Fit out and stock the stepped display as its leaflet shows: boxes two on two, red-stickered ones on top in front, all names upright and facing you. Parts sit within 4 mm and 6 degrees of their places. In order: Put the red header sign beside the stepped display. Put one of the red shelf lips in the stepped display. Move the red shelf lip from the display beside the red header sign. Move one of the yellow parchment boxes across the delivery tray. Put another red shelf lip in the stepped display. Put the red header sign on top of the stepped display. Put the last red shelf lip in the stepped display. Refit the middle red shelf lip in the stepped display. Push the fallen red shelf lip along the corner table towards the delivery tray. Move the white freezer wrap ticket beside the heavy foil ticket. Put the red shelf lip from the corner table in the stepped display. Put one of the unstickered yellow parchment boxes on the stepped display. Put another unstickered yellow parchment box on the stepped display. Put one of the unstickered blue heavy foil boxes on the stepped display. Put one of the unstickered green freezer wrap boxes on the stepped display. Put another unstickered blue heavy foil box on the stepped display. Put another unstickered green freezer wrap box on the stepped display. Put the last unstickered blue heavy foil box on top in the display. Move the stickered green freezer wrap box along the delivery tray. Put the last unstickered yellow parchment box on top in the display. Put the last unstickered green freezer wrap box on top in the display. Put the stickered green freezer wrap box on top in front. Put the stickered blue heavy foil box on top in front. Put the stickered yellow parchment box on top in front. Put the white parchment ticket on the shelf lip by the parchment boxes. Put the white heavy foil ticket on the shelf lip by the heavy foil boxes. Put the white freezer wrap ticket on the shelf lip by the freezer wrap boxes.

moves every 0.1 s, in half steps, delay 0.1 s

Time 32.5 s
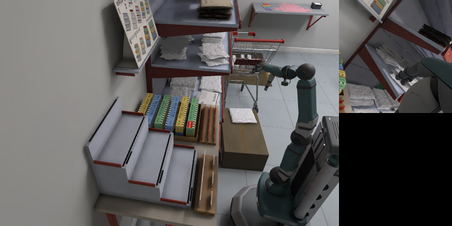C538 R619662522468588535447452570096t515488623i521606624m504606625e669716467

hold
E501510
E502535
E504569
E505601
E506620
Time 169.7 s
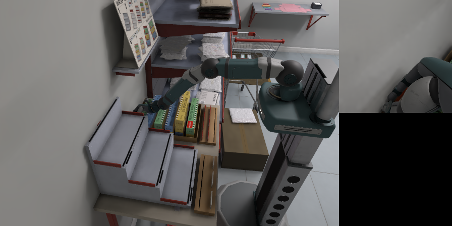C538 R440728529423552463469521593000t515537624i516556625m506543574e548633503

R511504551500508500500
R512504553500508500500i498508502
R511506551500508498500
R511506549500506498500i498508501
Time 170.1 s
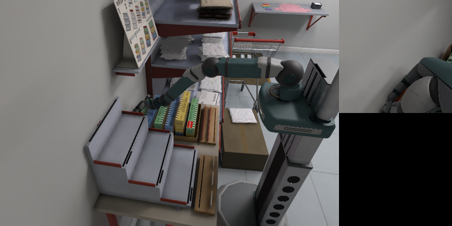C538 R441728539421552467474521594000t515537624i516556625m506543574e550635507

R510506545500506498500
R510506541500506500500
R508506533i498508502
R506506523500504498500
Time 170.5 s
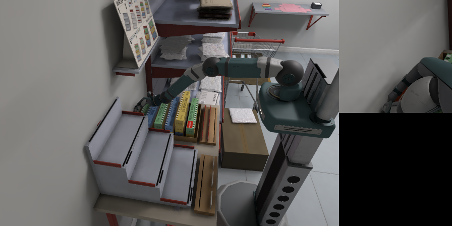C538 R443728547420552470478521595000t515537624i516557625m506543574e551636510

R504506513500502498500
R503506508
hold
hold
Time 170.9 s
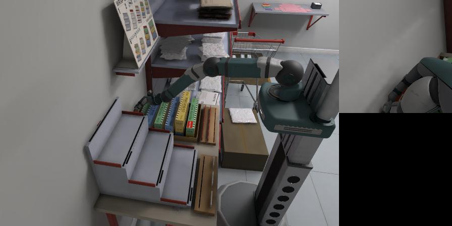C538 R443728549420552471479521595000t515537624i516557625m506543574e552636511

R506484499
R513460492
R515434469500498502500i499502500
R516424440501494506500i501495499
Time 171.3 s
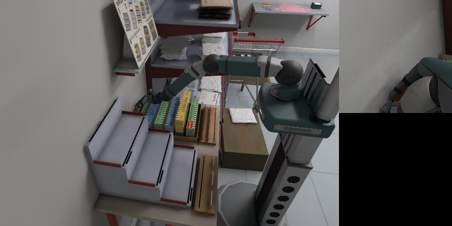C538 R445723548420552471479521595002t515537624i515563627m506543574e551625510

R508420421499492508500i501494499
R500424413499490508500
R496428409499488508500
R495430403498488509500
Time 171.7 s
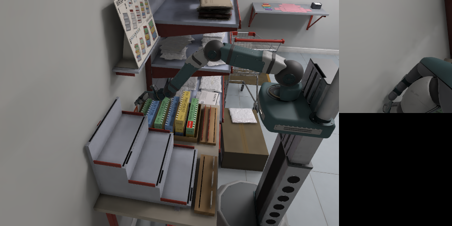C538 R447706533419547466472520594000t515537624i516558626m506543574e550608504

R496430401498488509500
R496432401496488509500
R496434401493488507500
R496436401493488505500
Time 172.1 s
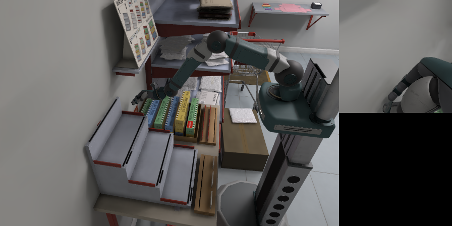C538 R446692513419541459464520591000t515537624i516557626m506543574e552595495

R494436401490490502500
R494438399488490500500
R490438400485490497500
R488440399485492495500
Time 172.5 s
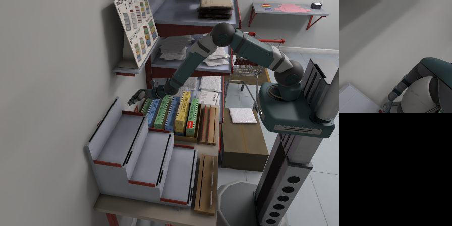C538 R446679493422537450457526587000t515537624i516557626m506543574e555585485

R482442400482492491500
R478444400481494485500
R470446400478496482500
R463450399478498480500
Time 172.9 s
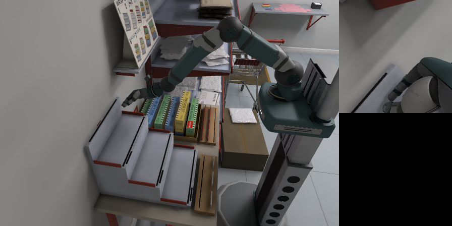C538 R442667473427536442456540580000t515537624i516557626m506543574e559578477

R457456400479500475500
R453460401481502473500
R448470404481504473500
R445482412483504475500
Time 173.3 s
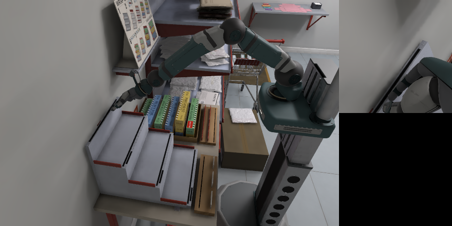C538 R433658452433539437465559573000t515537624i516557626m506543574e557582469

R452502436491504481500
R463516462494502489500
R481514483
hold
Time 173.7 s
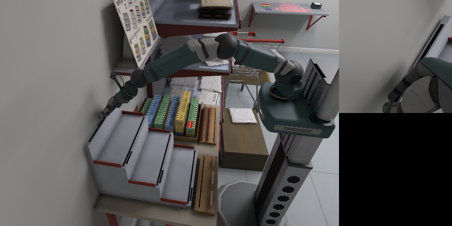C538 R424659440436543436475567569000t515537624i516557626m506543574e551594465

hold
hold
R498508500
R496516501
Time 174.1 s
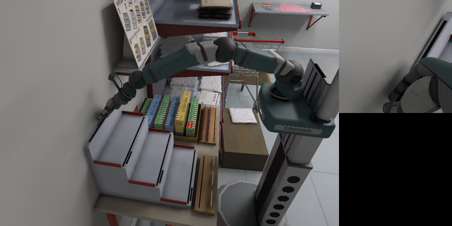C538 R424659440436542436475567569000t515537624i516557626m506543574e551595465

R496520501
R496520501
R498516500
R498514502
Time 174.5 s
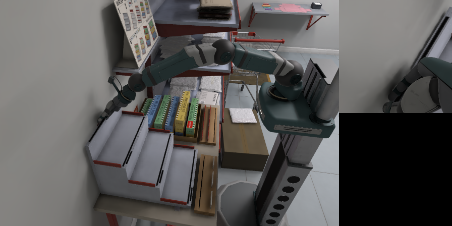C538 R423663440436542436475567569000t515537624i516557626m506543573e550597465

R499512508500502500500
R501510518
R502508524500504500500
R503506528500504500500
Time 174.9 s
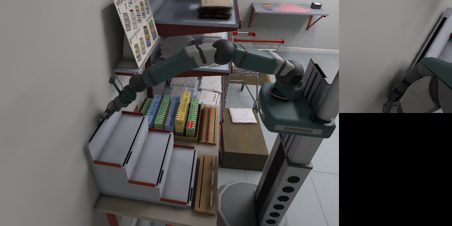C538 R424664443436543437476567570000t515537624i516557626m507542572e550596466

R501504528500504500500m499502503
R501502528500504502500m499502503
R503500530500504502500m499503503
R504498532500504500500
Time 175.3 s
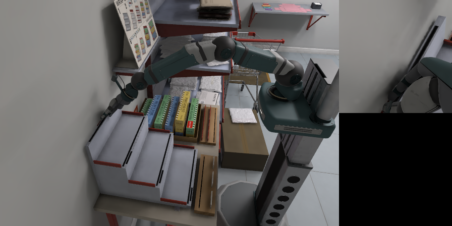C538 R425664449433542439478567570000t515537624i516556626m506543574e551593469

R503494530500504500500m499502502
R507488525
R508482521500502502500
R511476516
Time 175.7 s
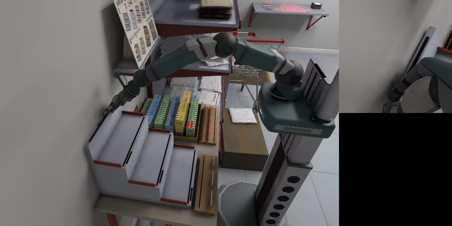C538 R426663455432542441480568571000t515537624i516557626m505545576e552589471

R516476511m500499499
R518472509500500500500
R516472509
R516476507m501499499
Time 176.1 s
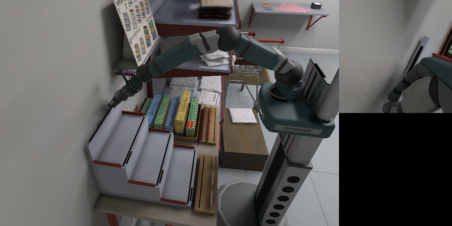C538 R429657458431542441480567571000t515537624i516557626m505544575e555584472

R509484506500500500500
hold
hold
hold
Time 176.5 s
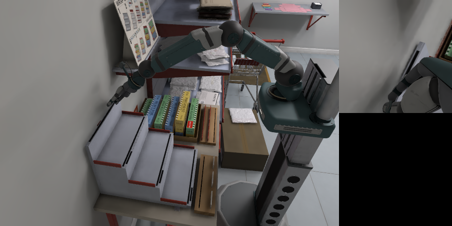C538 R431655459431542441480567571000t515537624i516557626m506544574e557581472

hold
hold
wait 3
R496502489507490505500
R492506477516480511500
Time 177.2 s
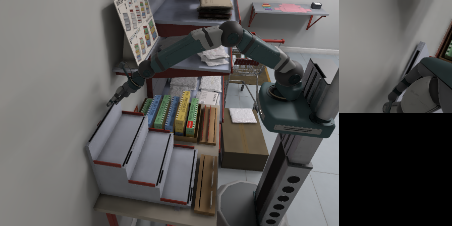C538 R431655459431542441480567572000t515537624i516557626m506544574e557582472

R488510466523472516500
R484510458526468520500
R482512455530466521500
R482514455533466523500
